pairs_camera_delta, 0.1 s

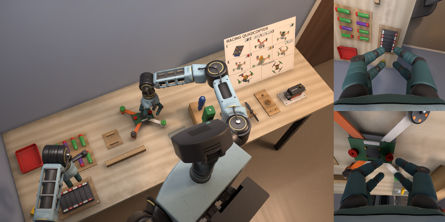R -73 8 1589, 6 60 80, 85 -45 27, 24, tips 18 -20 131, 19 20 131, -19 20 131, -19 -20 131. L -361 247 1228, -3 48 88, 59 72 -37, 16, tips 19 16 131, 19 -16 131, -19 -16 131, -19 16 131. Base. Camera 1477, 3 -48 -88

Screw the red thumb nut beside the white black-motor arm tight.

R: position x=+7 y=-7 z=+5 rotation rx=+1.0 ry=-17.0 rz=-31.2 thumb thumb_x=+0 thumb_y=+0 thumb_z=+0 index index_x=+0 index_y=+0 index_z=+0 middle middle_x=+0 middle_y=+0 middle_z=+0 ring ring_x=+0 ring_y=+0 ring_z=+0 | L: position x=+0 y=+0 z=+0 rotation rx=+0.1 ry=+0.0 rz=+0.0 grip=+1 thumb thumb_x=+0 thumb_y=+0 thumb_z=+0 index index_x=+0 index_y=+0 index_z=+0 middle middle_x=+0 middle_y=+0 middle_z=+0 ring ring_x=+0 ring_y=+0 ring_z=+0 | base forward=+0 left=+0 turn_left=+0.0
